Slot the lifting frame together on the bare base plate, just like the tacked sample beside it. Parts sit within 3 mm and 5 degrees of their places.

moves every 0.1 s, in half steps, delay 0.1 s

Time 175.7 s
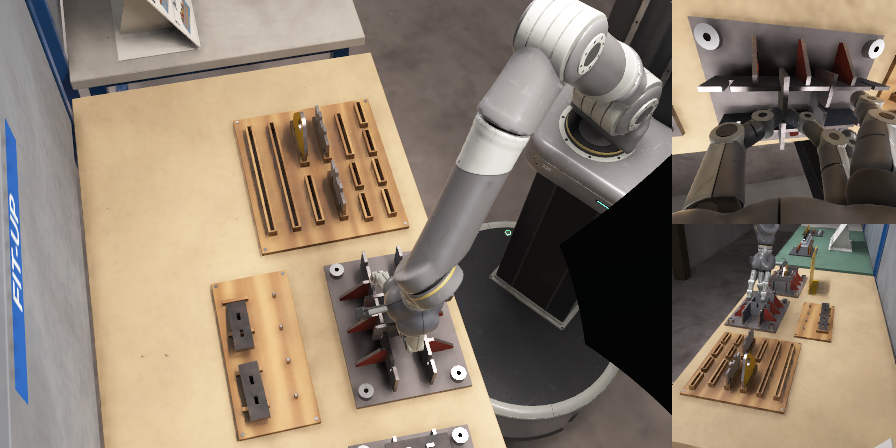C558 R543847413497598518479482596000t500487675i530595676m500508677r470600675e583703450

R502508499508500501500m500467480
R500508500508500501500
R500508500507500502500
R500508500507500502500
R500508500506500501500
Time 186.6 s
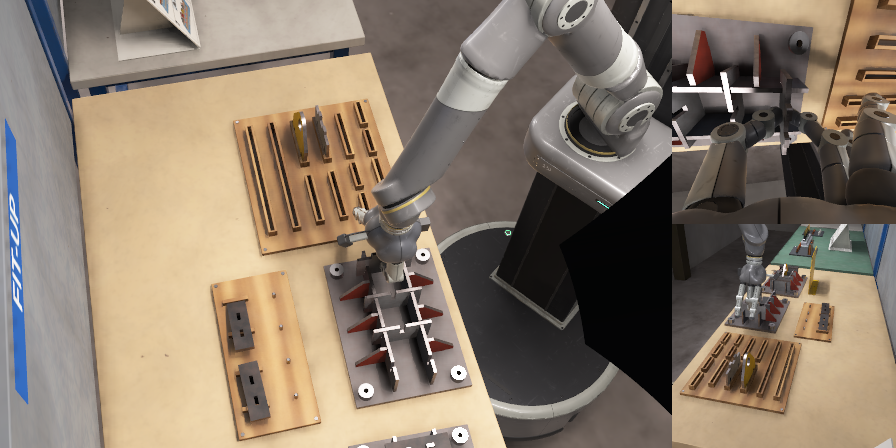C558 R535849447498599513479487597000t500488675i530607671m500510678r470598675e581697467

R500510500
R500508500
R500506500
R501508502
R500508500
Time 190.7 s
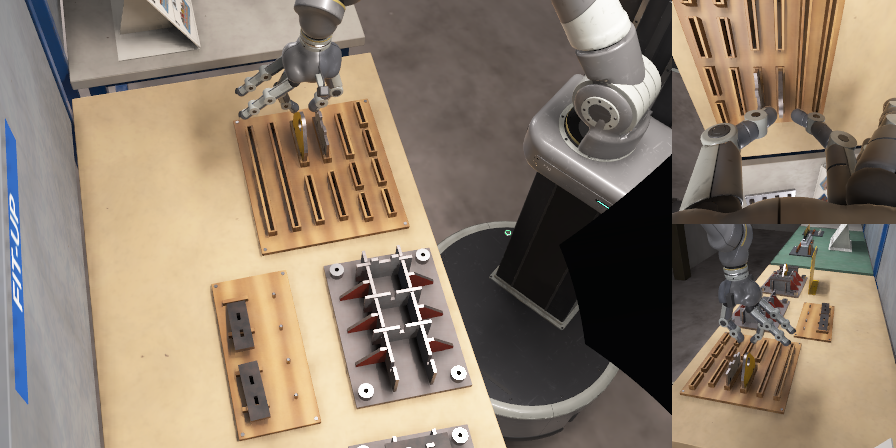C558 R494829526489599497403488480018t500478675i530625657m500520678r470624657e581700524

R496516505
R500512500
hold
hold
hold
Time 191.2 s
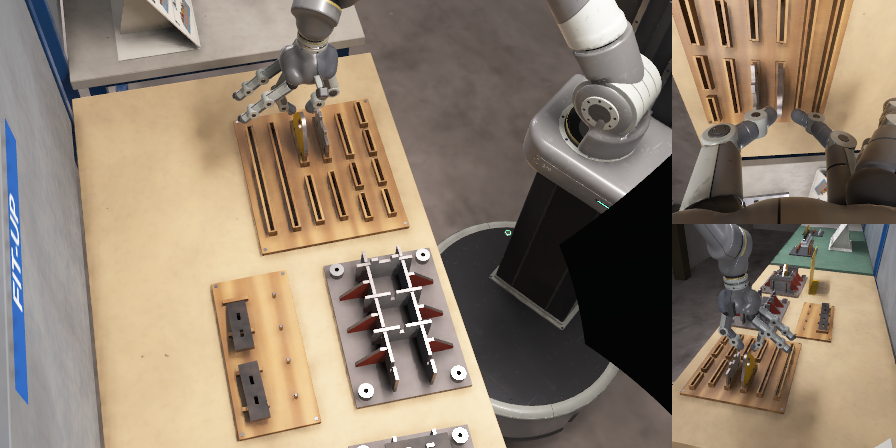C558 R493833527488599497404488477018t500478675i530625657m500520678r470624657e579703526

hold
R501510502
R504520502
R503530500
R502534499
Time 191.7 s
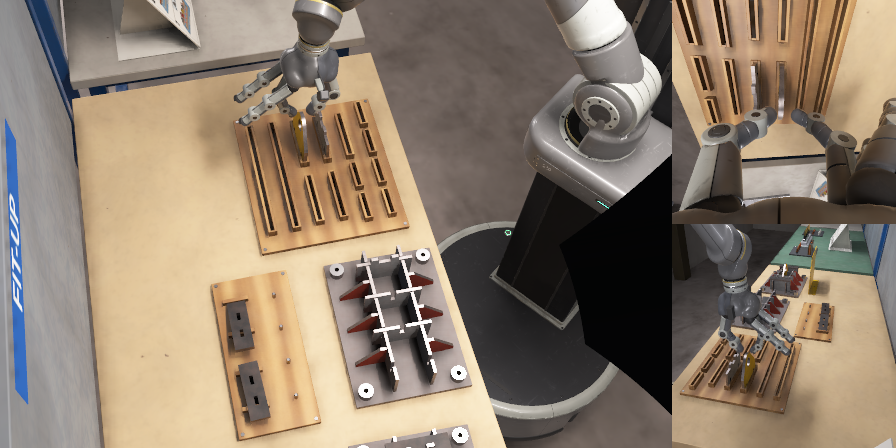C558 R494836528488599497404488477018t500478675i530625657m500520678r470624657e578703527

R500530500
R500520500
R501512502
R503508500
R500504500
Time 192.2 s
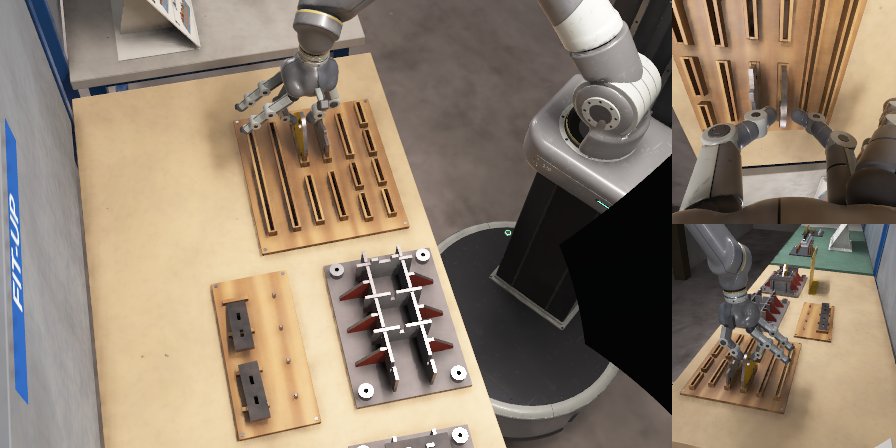C558 R494842528488599497404488477018t500478675i530625657m500520678r470624657e575706528

hold
hold
hold
R494502499t500504500m500496500
R490502497
R492502496m500496500
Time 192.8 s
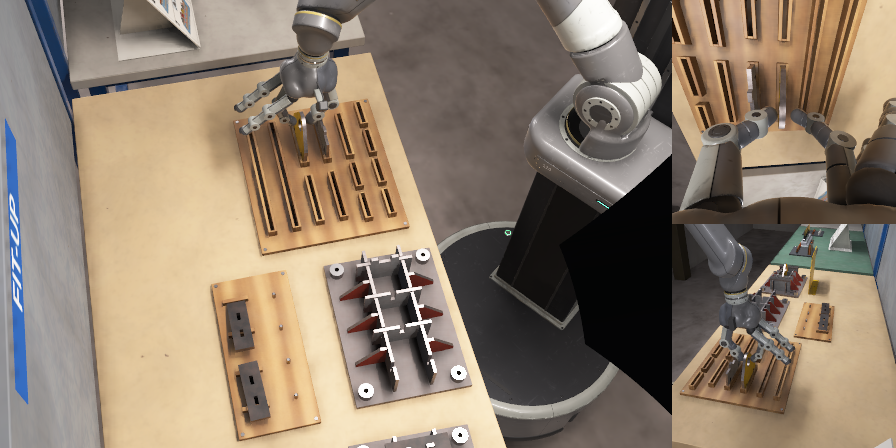C558 R493843528488599497404488477015t500480675i530625657m500518678r470624657e574707528

Rt500504500m500496500
Rm500496500
Rt500504500m500496500
Rt500504500m500495500
R500498500t500499500m500499499
R500488500t500508496i500496503m500486493r500497503
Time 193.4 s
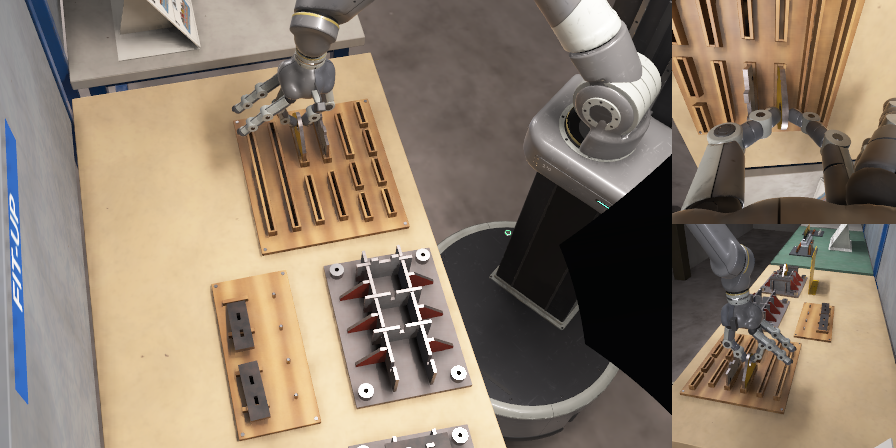C558 R492843527488599497404488477005t500485676i530625657m500513678r470624657e574707527

R500476500t500517492i500493506m500473485r500493506
R502458496t500524488i500493506m500465480r500493506
R506440485i500492506r500492506
R521434457i500492506r500492506
R533440428500502500500t500523488i500492506r500492506
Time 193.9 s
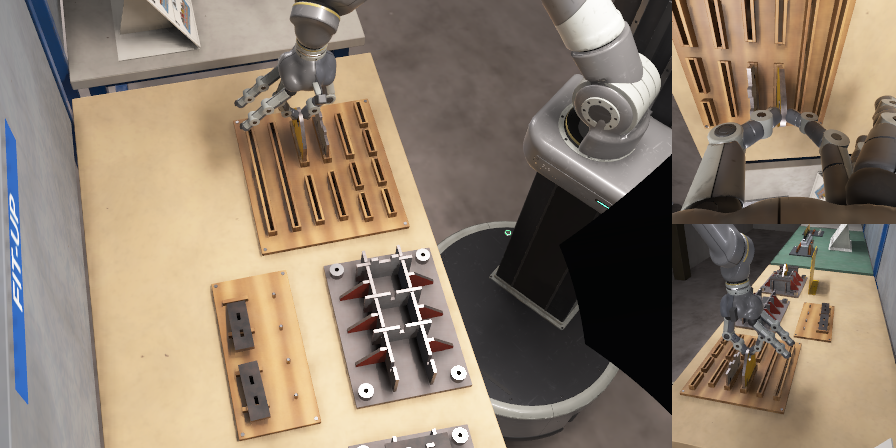C558 R493834526488599497404488477001t500486675i530617663m500510677r470617663e578703525

R545454404i500492505r500492505e541458452
R552464392i500492505r500492505
R554472388i500492505r500493504
R553474383i500492505r500492504
R554480385i500492504
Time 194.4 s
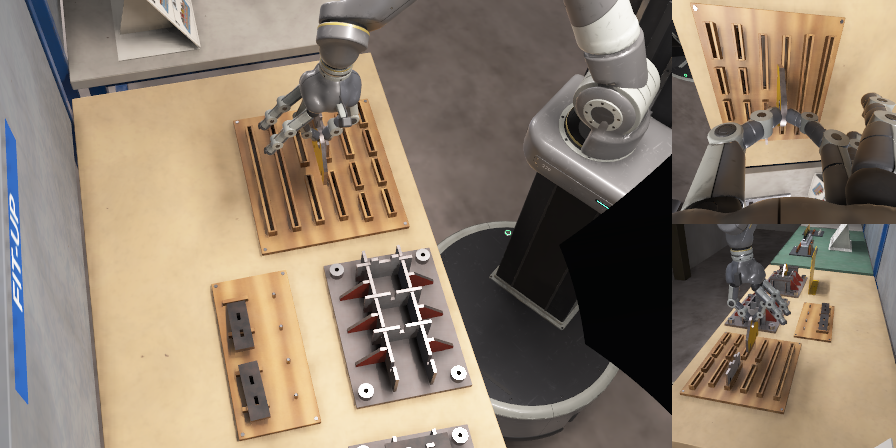C558 R505823500487599498403487478001t500486675i530605671m500510677r470605671e589691511

R554482385i500495502r500494503
R556484384i500497501r500494503
R556486384498500501500i500497501
R554488385e519490466
R554490385499502498500
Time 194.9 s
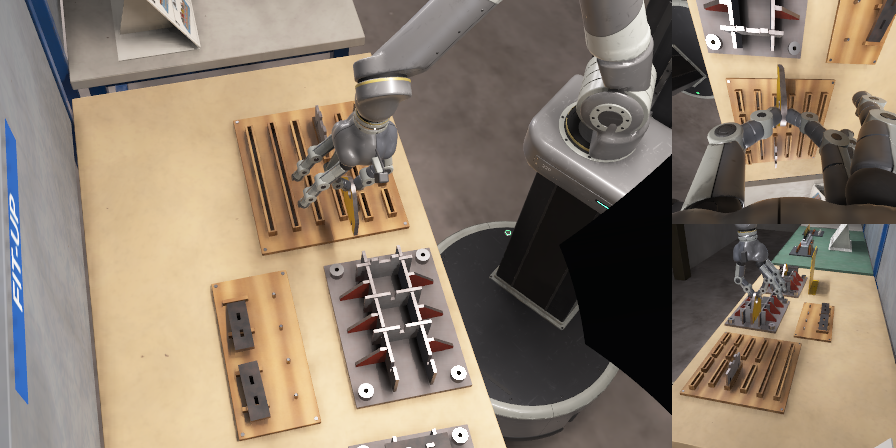C558 R520819468487599498403487478001t500486675i530597675m500510677r470596676e598685496

R554494385499502498500
R554496385
R552498389
R547502400
R537510420
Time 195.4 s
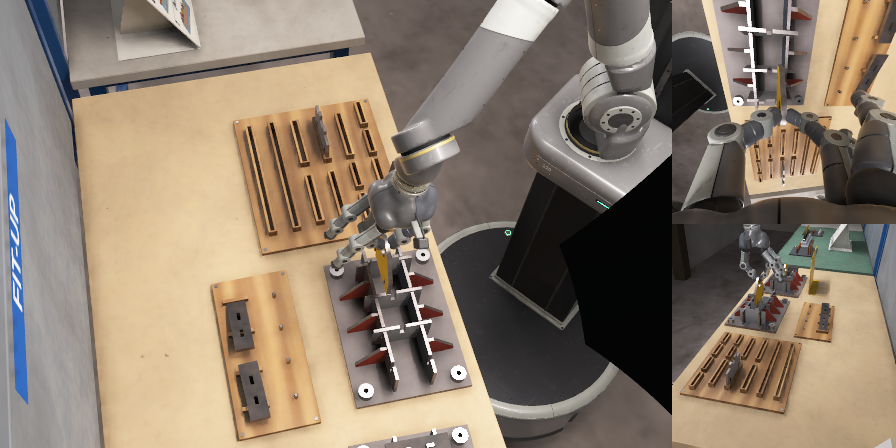C558 R535818436487599498403487479001t500486675i530595676m500510677r470595676e600684486

R527516440
R517520465
R507522490
R503516500498500501500
R500508500
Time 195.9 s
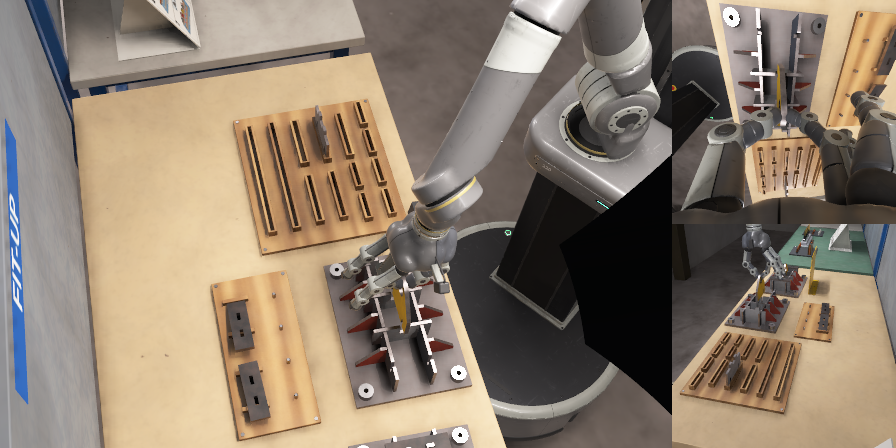C558 R541823422487599498403487479001t500486675i530595676m500510677r470595676e595687480

R500502500
hold
hold
hold
hold
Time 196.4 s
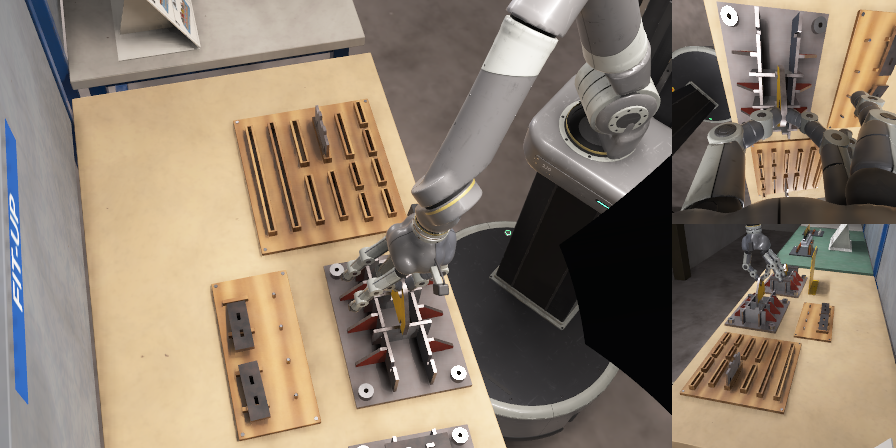C558 R541825422487599497403486479001t500486675i530595676m500510677r470595676e594687479

R500500500500500497500
R498502501498500494500
R498504501e483508510
R498506501e486506505
R501508502e490506497
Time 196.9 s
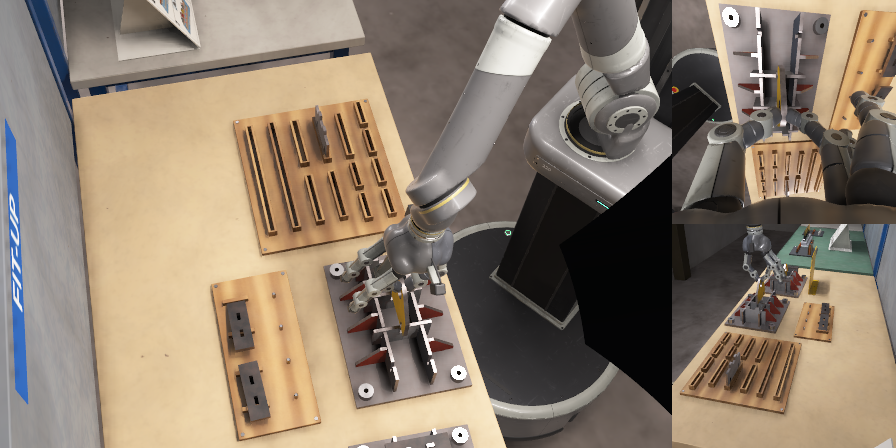C558 R541826422489599496403489479001t500486675i530595676m500510677r470595676e591688481

R503508500e495506496
R501508502e495506496
R500508500e494504495
R500508500e494504495
R500508500
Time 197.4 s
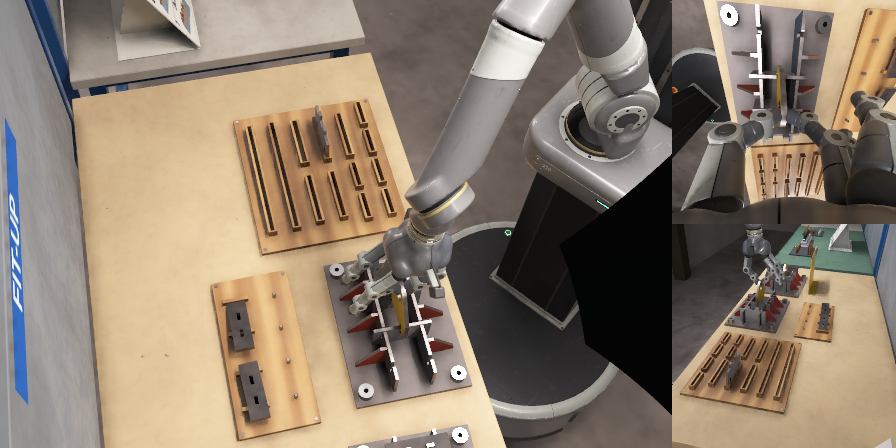C558 R541829422489599496403489479001t500486675i530595676m500510677r470595676e589689480

R501508502
R501508502
R500506500
R500506500
R500508500t500524488m500467482
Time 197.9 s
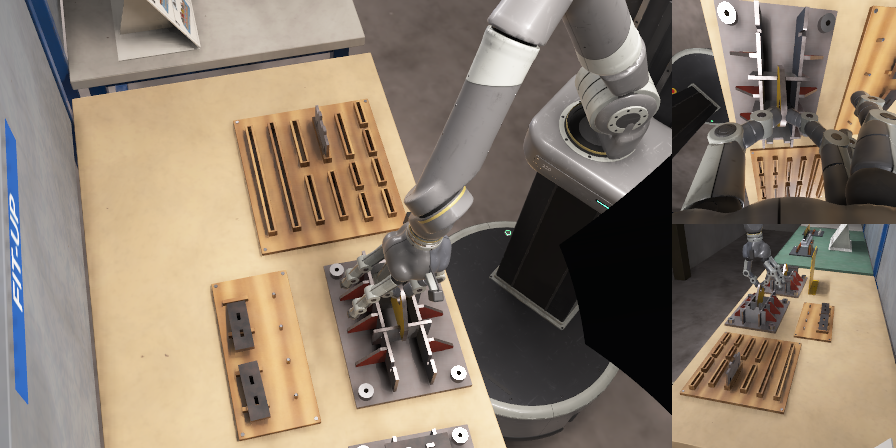C558 R541832422490599496403489479001t500486675i530595676m500510677r470595676e587690479

R500508500
R500508500
R500508500
R502508499
R502508499
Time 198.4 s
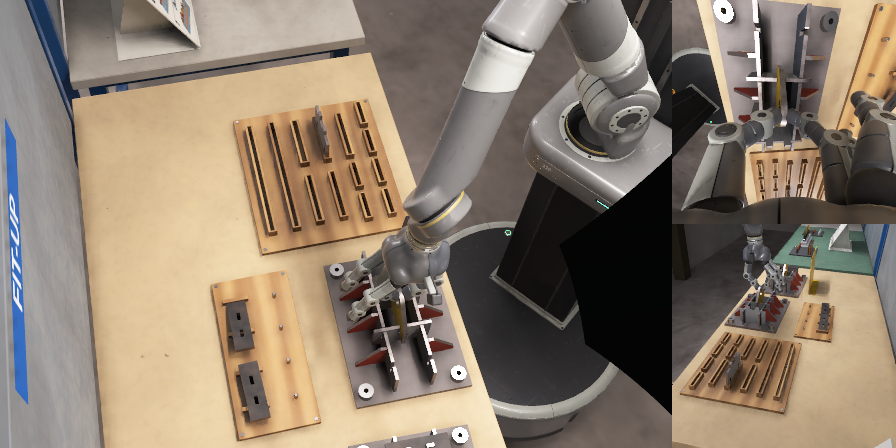C558 R541835422490599496403489479001t500486675i530595676m500511677r470595676e585692478

R501508502
R500506503
R500502500
hold
hold
R500502500t500512495m500482492
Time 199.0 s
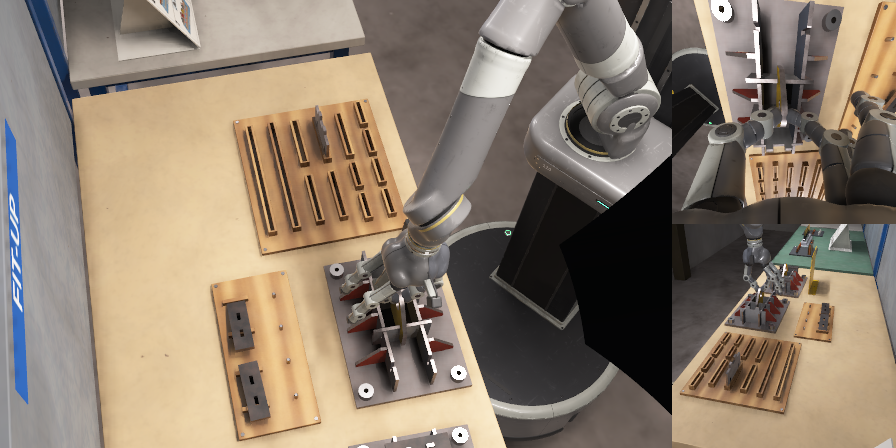C558 R541837422489599496403489479001t500486675i530595676m500511677r470595676e584693477

Rt500499500m500499500
R500500500t500498500m500501500
R500496500t500497500m500502500
R500486500t500497500m500503500
R500472503t500497500m500503500
R496460511
R492456526i500511494m500503500r500511494
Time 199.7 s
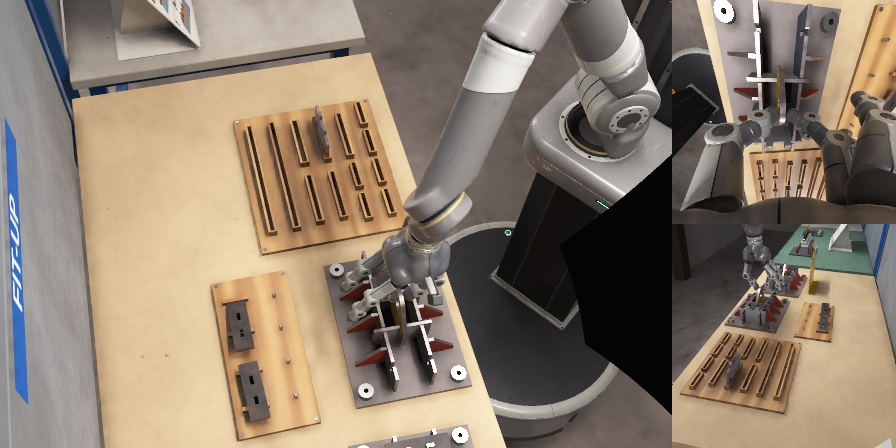C558 R541834422489599496403489479009t500482675i530595676m500515678r470595676e586691478

R482466553502498499500t500499500i500517491m500503500r500517491
R473482580t500498500i500517490r500520488
R465494603i500515490m500502500r500516489
R460498617i500513490r500512490
R458502621i500510492r500509492e507498550
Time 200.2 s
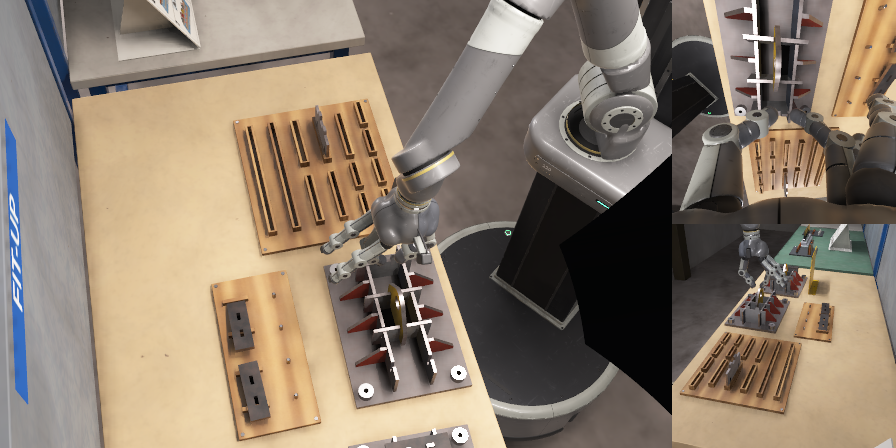C558 R535827439489599497403489478015t500480675i530613666m500518678r470615665e594687488

R461506621501500502500i500507495r500506495e503502550
R460508620i500504497
R458508618r500502499
R460510620
R461512621
